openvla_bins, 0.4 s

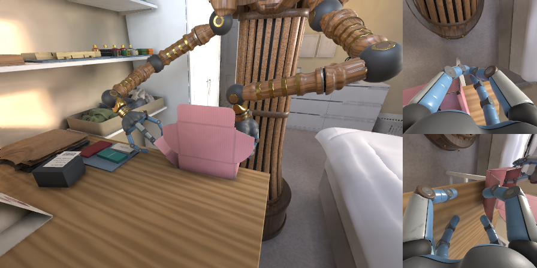R -228 38 892, 69 72 8, 23 -11 -97, 87, tips 0 -54 179, 54 0 179, 0 53 179, -54 0 179. L 210 85 845, 27 84 48, 92 -37 12, 131, tips 0 10 179, 13 0 181, 0 -140 160, -13 0 181. Base. Camera 1235, -1 -91 -42

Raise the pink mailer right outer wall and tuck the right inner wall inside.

175 117 105 118 142 99 114 128 128 128 128 128 128 128 128 128 128 128 128 128 128 128 128 128 128 152 128 128 128 128 128 128 129 128 128 128 128 128 128 128 128
